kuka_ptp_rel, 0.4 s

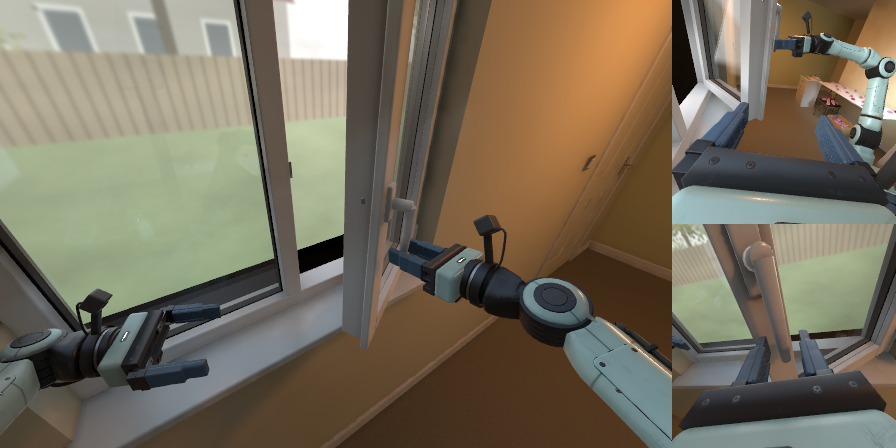R joints 80 7 107 94 36 29 116, 445 -18 1354, 61 77 -17, 78 -62 0, 42. L joints -5 -20 -42 106 57 97 74, 246 284 1275, 42 -90 -7, -91 -43 1, 94. Torso joints 332. Camera 44 21 1643, 84 20 -51, 23 -97 0

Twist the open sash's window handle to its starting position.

R: PTP_REL {A1 19.19, A2 11.69, A3 21.37, A4 6.02, A5 -15.47, A6 2.95, A7 10.66}
R: GRIP(93.9)
L: PTP_REL {A1 -0.09, A2 0.32, A3 -0.26, A4 -0.21, A5 0.12, A6 0.17, A7 -0.10}
